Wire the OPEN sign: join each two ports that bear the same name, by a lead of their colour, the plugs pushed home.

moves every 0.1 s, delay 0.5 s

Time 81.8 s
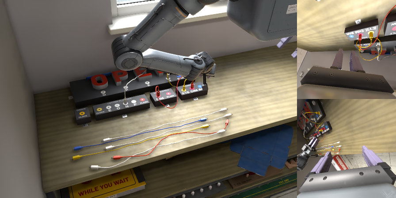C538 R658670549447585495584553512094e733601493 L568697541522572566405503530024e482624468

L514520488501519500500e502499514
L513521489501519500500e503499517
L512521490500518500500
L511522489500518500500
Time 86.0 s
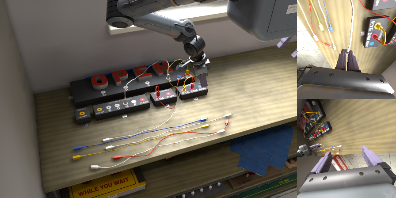C538 R658670550447585495584553512094e733601493 L561698525527596508494493600010e476602499

L447498503499506518500
L448498504500504518500
L449498503502502518500
L448499503503500519500
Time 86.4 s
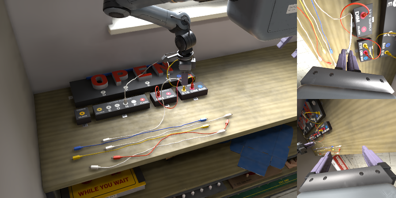C538 R658670550447585495584553512094e733600493 L541697526506600504506495600010e474594502

L449504503503499519500
L451512503503500519500e507506508
L457524502503500519500
L466534502503500518500
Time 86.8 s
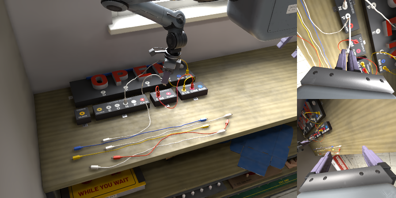C538 R658670550447585495584553512094e733601493 L515696528477597504517500599010e473589504

L477539501503500516500
L486539501503500514500
L493531500502500509500
L498522500e509519495
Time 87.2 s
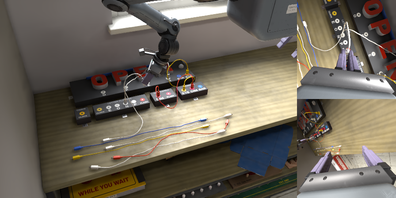C538 R658670550447585495584553512094e733601493 L493700529451587508517500599010e474590505

L498511500e500509492
L499504499
hold
hold
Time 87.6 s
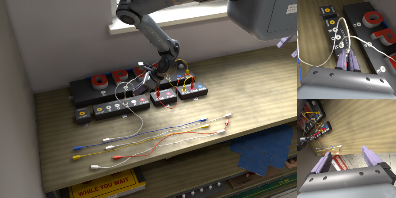C538 R658670550447585495584553512094e733601493 L483716530432573511516500599010e485604510

hold
hold
L500503500
L500506500500500501500e501506496
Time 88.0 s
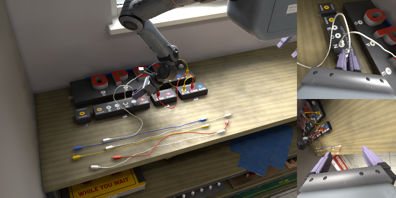C538 R658670550447585495584553512094e733600493 L483720530431572511516500599010e487609509

L500506500e500507494
L500505499e499505494
L501505499500500499500
L502508497
L504511497499499498500
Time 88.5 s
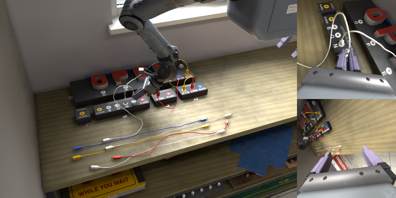C538 R658670550447585495584553512094e733601493 L483721530431572511516500599010e487609509

L506513496498499497500
L507514495498499496500
L507514494
hold
